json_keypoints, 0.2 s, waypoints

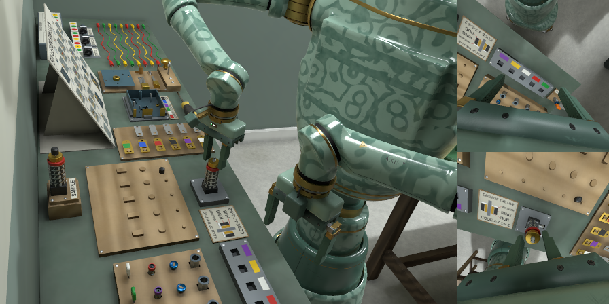R 317 -212 99, 0 -1 -100, 13 -99 1, 37. L 407 91 146, 0 0 -100, 1 100 0, 110. Base. Camera 934 341 688, -64 -53 -56, -71 69 15
{"right": {"points": [317.3, -211.7, 219.2, 313.8, -184.1, 99.0, 321.2, -240.6, 99.4]}, "left": {"points": [406.8, 91.9, 265.6, 407.3, 156.5, 145.4, 406.2, 26.5, 145.8]}, "base": [0.0, 0.0, 0.000]}

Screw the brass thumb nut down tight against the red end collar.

{"right": {"points": [317.4, -211.9, 218.8, 300.4, -189.9, 98.6, 335.4, -234.9, 98.9]}, "left": {"points": [406.9, 91.8, 265.4, 407.4, 156.5, 145.2, 406.3, 26.5, 145.6]}, "base": [0.0, -0.1, 0.000]}
